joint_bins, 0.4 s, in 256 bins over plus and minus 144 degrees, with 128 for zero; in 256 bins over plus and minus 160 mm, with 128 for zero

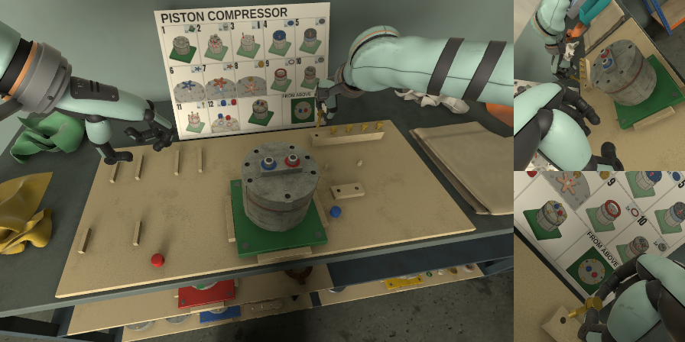R joints 105 60 -89 90 89 -62 69, 660 -163 107, 0 0 -100, 98 17 0, 6, tips 15 25 91, 15 49 92, 6 37 53. L joints 90 84 -47 127 130 -76 27, 426 145 223, 0 0 -100, -44 90 0, 15, tips 14 -20 91, 14 -58 91, 5 -37 62. Torso joints 155. Base. Head -1 37. Camera 207 -1 460, 63 -1 -78, -2 -100 0

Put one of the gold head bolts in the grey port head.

133 132 133 130 143 125 109 0 128 128 128 128 128 128 128 128 128 128 128 128 128 128 128 128 47 128 128 128 128 128 128 128 128 128 129 128 128 128 128 128
